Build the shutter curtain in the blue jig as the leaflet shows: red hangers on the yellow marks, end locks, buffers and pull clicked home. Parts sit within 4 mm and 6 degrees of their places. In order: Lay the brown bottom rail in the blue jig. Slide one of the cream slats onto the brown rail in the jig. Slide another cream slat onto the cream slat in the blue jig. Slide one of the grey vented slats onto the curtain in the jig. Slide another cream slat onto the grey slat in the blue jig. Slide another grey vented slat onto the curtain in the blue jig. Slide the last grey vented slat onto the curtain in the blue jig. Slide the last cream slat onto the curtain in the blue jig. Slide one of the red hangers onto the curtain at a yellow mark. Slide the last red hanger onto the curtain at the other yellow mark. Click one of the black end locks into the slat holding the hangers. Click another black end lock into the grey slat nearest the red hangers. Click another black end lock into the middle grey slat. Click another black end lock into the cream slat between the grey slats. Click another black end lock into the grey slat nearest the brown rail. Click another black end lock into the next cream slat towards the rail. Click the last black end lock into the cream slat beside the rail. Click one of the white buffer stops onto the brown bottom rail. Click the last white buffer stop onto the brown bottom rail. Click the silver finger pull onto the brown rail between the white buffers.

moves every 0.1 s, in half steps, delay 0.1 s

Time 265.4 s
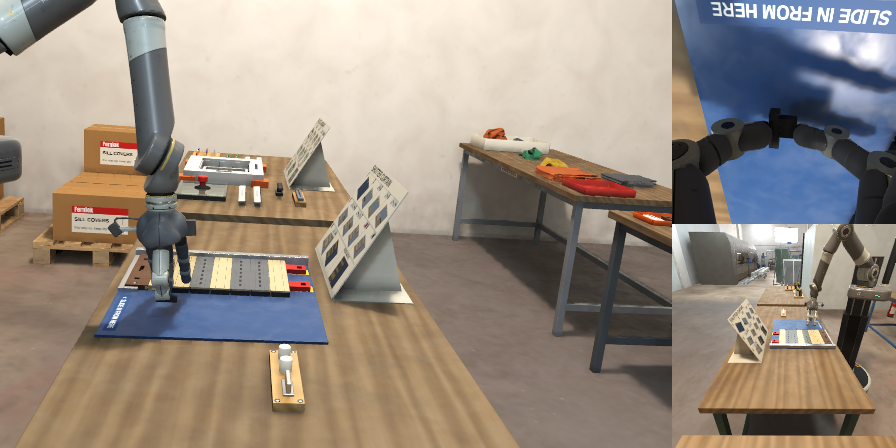C514 R425628586509599495489506599018t500477658i530613665m500519660r470614666e389466615

R502532496e537508416
R500518500e526500416
R500508500e512500451
R503504503499498499500e505500485
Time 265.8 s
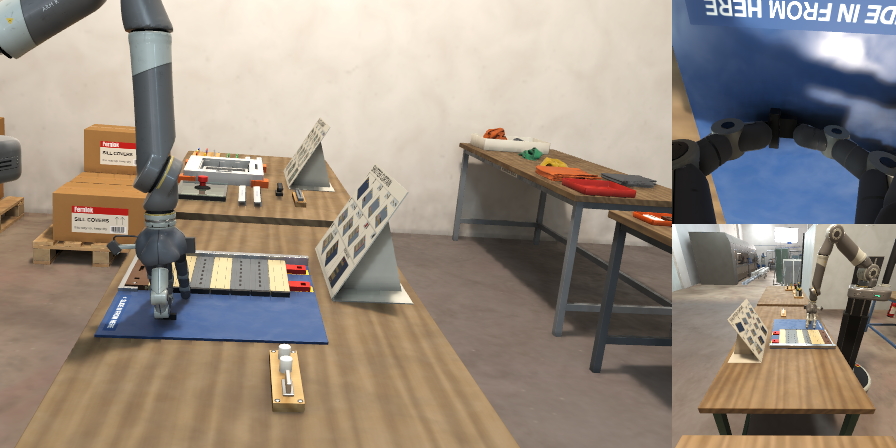C514 R425635585509600496489505599018t500477658i530617663m500519660r470614666e398470599

hold
hold
hold
Ri500498502m500499500
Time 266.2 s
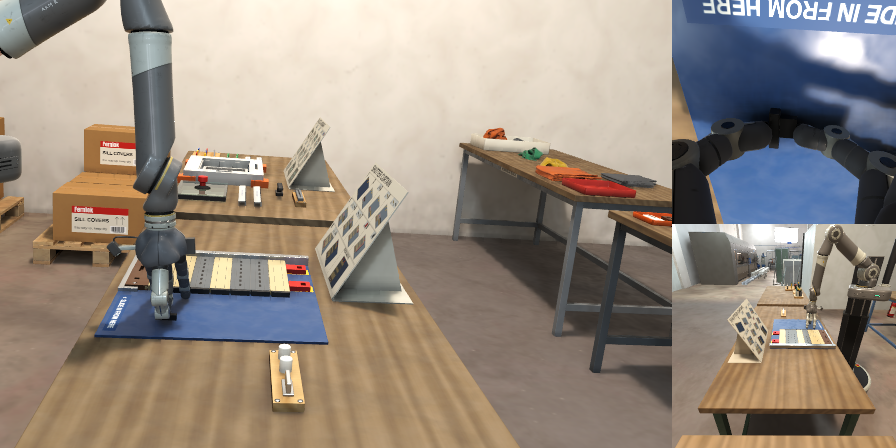C514 R425635585509600497488504599018t500477658i530617663m500519660r470614666e399470596

R501502501t500501500i500499500m500499500e503502492
Rt500499500i500499500m500501500e502502490
R503502500t500497500i500499501m500503500
Rt500495500m500504500
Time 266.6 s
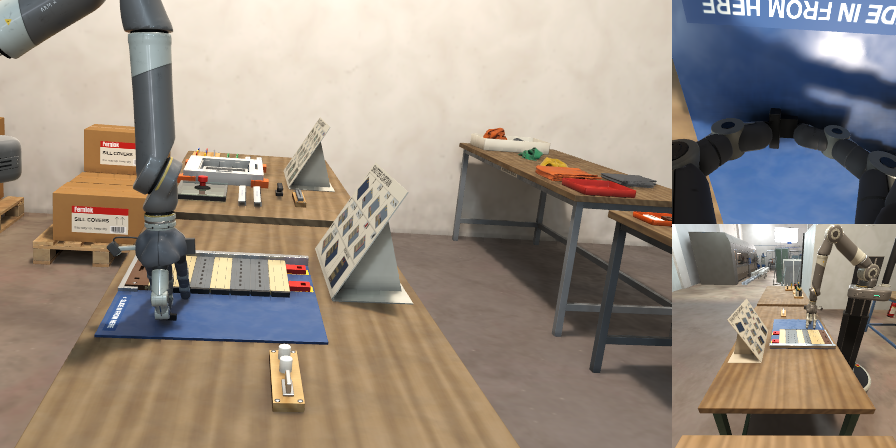C514 R425635585509600497488504599019t500477657i530619661m500519660r470614666e399470594

Rm500504500
Ri500497502
hold
R500498500t500498500m500504499r500501499
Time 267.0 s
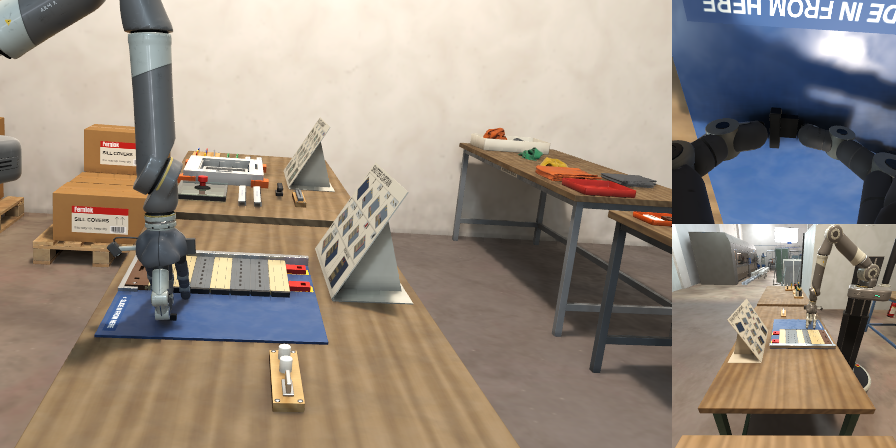C514 R425635585509600497488504599027t500473657i530620661m500523660r470614666e399470594

R500484500t500493501i500499501m500509500r500506495
R500468500497502500500m500508500r500509493
R500462503499510501500i500505497r500508494
R499466501500522503500i500505496r500505496
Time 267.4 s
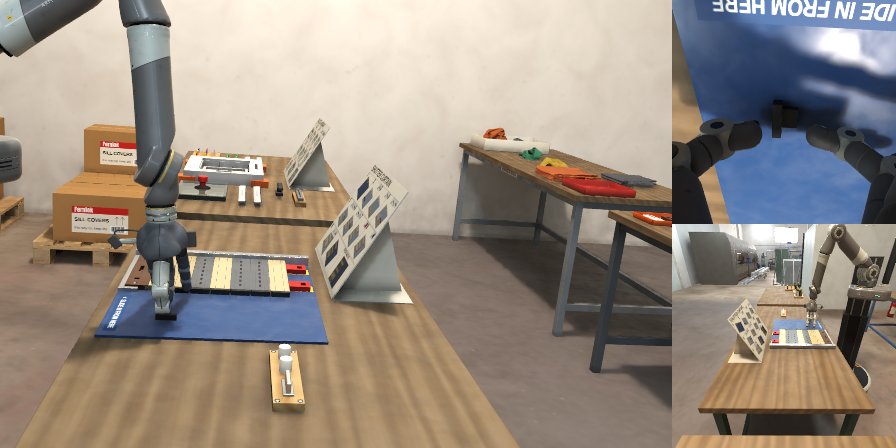C514 R425630585509600496490505599041t500467658i530619661m500531660r470621660e395468602

R503478497501544507500t500499500i500504497r500502498
R503490494504566510500i500502498
R502496496507580510500r500501499
R503494494510588510500
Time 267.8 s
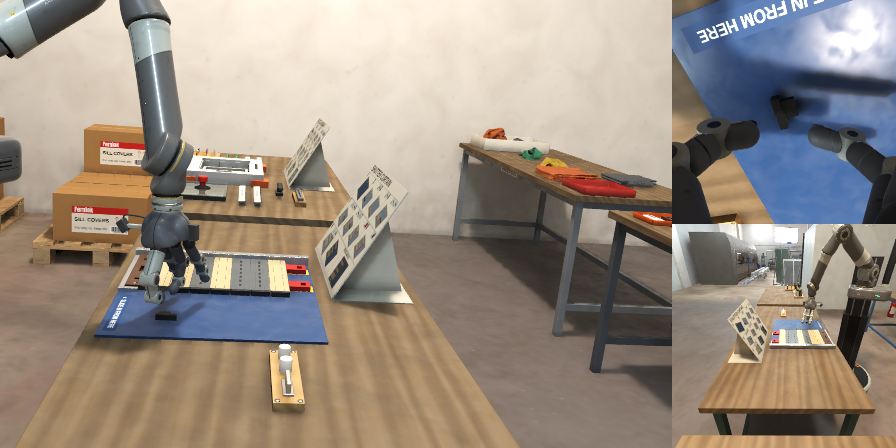C514 R426626585502600497529503596043t500466658i530624658m500532660r470624657e390469619

R503494492512592508500i500504497e509526519
R503494492514594506500i500503497e513520505
R502494493514590503500i500503497e513510491
R500496494514582500500
